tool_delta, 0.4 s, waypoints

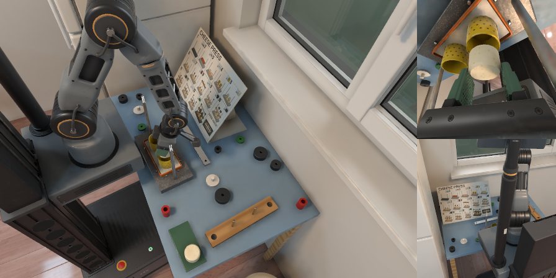R -140 815 554, -33 94 1, -1 0 -100, 47. Base. Camera 965, 2 81 59, 100 -3 0

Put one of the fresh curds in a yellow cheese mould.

R506499513499499500498 B500500500
